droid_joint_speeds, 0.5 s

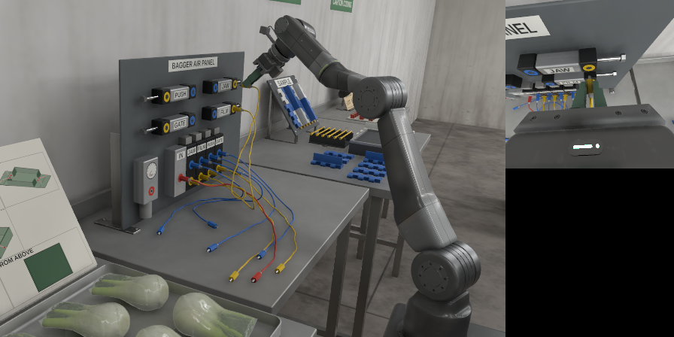R joints 23 40 19 17 79 -20, 731 -288 345, 71 0 -71, 0 -100 0, 12. Torso joints 295. Base. Camera 52 1123 538, 40 -87 -29, -90 -43 6

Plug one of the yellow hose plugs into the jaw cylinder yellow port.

[-0.01, 0.13, -0.22, 0.01, 0.08, 0.01, 1.00, 0.000, 0.000, 0.000, 0.000]
